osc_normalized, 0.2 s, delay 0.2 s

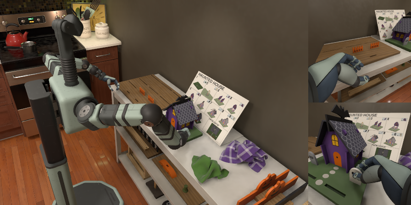R 525 -278 62, 5 71 -70, 100 2 9, 1, tips 13 35 104, 19 49 105, 4 48 104, -10 55 102. L 405 330 80, 0 -71 -70, -100 0 0, 28, tips 12 -19 104, 18 -59 105, 4 -60 105, -10 -60 102. Base. Camera -160 -1091 943, 45 71 -54, 85 -52 3

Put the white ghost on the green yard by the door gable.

[-0.002, 0.000, -0.004, 0.000, 0.000, 0.000, 1.00, 0.000, 0.000, 0.000, 0.000, 0.000, 0.000, 0.000, 0.000, 0.000, 0.000, 0.000, 0.000, 0.000, 0.000, 0.000, 0.000, 0.000, 0.000, 0.30, 0.000, 0.000, 0.000, 0.000, 0.000, 0.000, 0.000, 0.000, 0.000, 0.000, 0.000, 0.000, 0.000, 0.000, 0.000]
